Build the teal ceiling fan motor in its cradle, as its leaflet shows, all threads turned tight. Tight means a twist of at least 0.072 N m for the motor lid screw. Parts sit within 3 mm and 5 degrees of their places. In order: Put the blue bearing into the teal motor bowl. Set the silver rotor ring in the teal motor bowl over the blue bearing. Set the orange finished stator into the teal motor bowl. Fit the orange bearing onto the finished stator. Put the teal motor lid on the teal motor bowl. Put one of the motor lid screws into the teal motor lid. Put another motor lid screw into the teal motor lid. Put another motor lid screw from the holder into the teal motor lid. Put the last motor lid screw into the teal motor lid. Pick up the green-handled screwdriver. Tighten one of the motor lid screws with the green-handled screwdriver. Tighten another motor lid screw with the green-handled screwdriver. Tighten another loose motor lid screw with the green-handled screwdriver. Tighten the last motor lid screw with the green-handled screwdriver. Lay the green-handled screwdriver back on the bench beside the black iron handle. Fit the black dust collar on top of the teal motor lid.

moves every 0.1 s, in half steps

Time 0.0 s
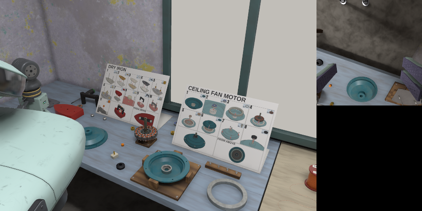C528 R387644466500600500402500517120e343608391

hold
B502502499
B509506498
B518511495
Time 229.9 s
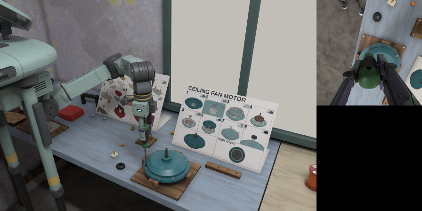C528 R486646460500600500528500596031e452608540

hold
hold
R500494500500500500500
R500488500500494500500
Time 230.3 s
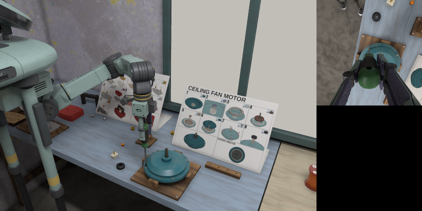C528 R486645460500600500529500596031e452607540

R500490500500452500500
R500496500500406500500
R501498502500380500500
R502498500500376500500
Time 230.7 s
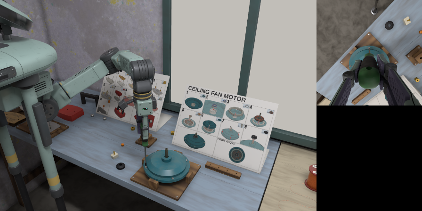C528 R487645460500600500466500594031e449601540

R500500500500376500500e492486500
R500500500500374500500e502504500
R500500500500376500500e501504502
R500498500500378500500e500500500
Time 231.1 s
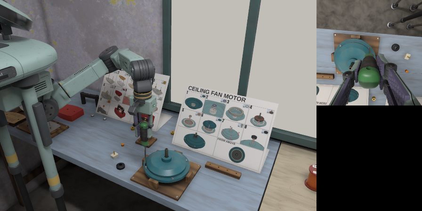C528 R487645460500600500406500534031e448600540

R500500500500374500500e498498501
R500500500500376500500e502506500
R501500502500376500500e498496501
R500500500500378500500e502502500
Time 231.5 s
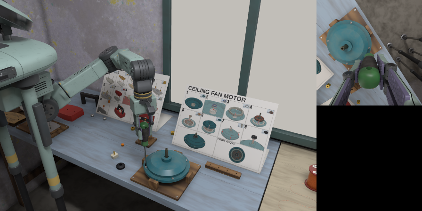C528 R487645460500600500414500449031e448600540

R500498502500376500500e496492501
R498500500500376500500e500502500
R500500502502376500500e498498500
R500500500500374500500e504506499
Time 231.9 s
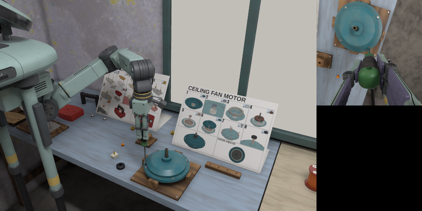C528 R487645460500600500483500401031e448599540

R500498500500376500500e498494500
R498500500500374500500e500500500
R498500500502374500500e500500498
R500500500500374500500e502502499
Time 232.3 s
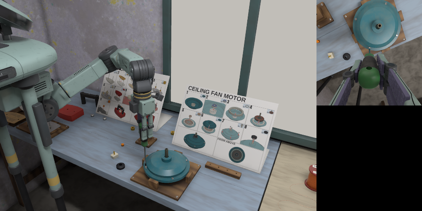C528 R486645460500600500565500424031e448599540

R500498500500374500500e500498500
R500500500500382500500e500500500
R498506500500426500500
R500512500500478500500
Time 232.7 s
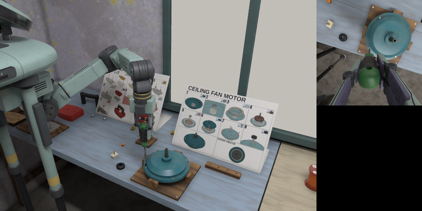C528 R486645460500600500598500480031e448599541

R500510500500544500500
R500504500500594500500
R500502500500620500500
R502502500500622500500
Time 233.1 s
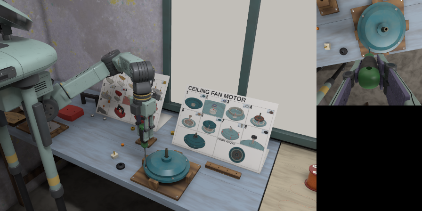C528 R486646460500600500567500426031e450604541

R500502500500624500500
R500502500500626500500e511526499
R500502500500626500500e504510499
R502502500500624502500e500500500
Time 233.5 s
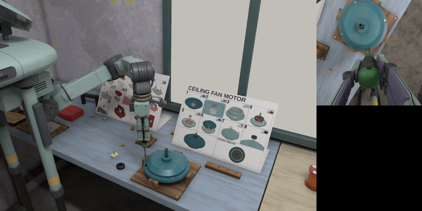C528 R486646460500600500485500401031e452609540

R502502500500622502500e498494501
R500502500500624502500
R500502500500626500500e500498500
R500502500500624500500
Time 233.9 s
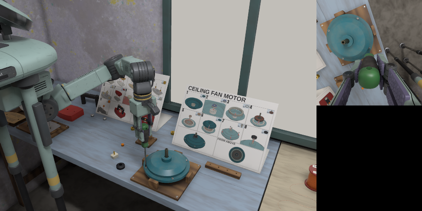C528 R487646460500600500415500447031e452609540

R500500500500626500500e498494500
R500500500500624500500e500500498
R500500500500626500500e500500498
R500500500500626500500e500500498
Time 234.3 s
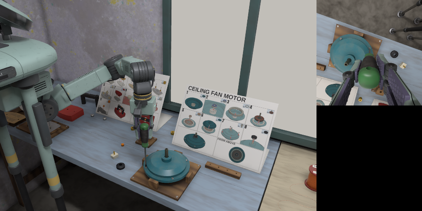C528 R487646460500600500405500533031e452609541

R500500498502626500500e499494498
R498500500502622500500e499494498
R498500500502626500500e502504499
R500500500500624500500e500498500
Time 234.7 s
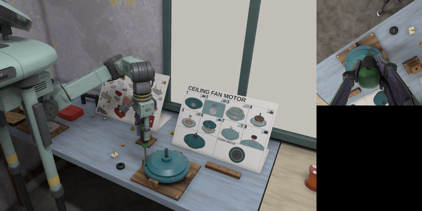C528 R486646460500600500465500593031e452609540

R500500500500622500500
R500500500502614500500e498494500
R500500500502574500500e494484500
R500500500500532500500
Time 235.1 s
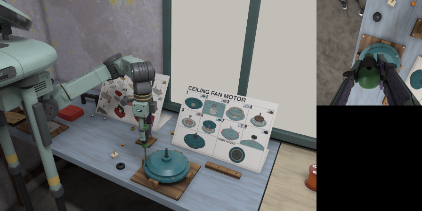C528 R487646460500600500528500596031e452608540

hold
hold
R500494500
R500488500500492500500
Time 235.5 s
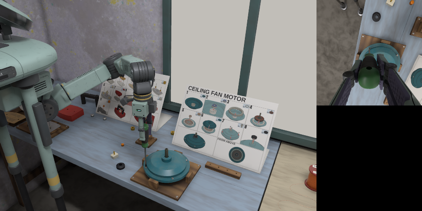C528 R486646460500600500529500596031e452607540

R500490500500452500500
R500496500500408500500
R500500500500382500500
R500498500500378500500
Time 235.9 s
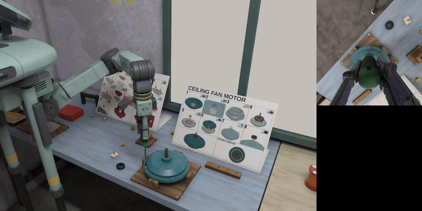C528 R486645460500600500466500594031e449602540

R500498500500374500500e490480499
R501498502500374500500e500502500
R502500500500374500500e502504500
R502500500500376500500e500500500
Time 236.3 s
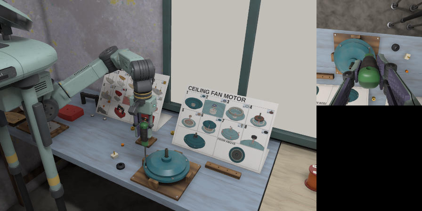C528 R487645460500600500406500534031e448600540

R500500500500376500500e498494500
R500500500500376500500e501506502
R500500502500374500500e498496501
R500500500500376500500e500502500
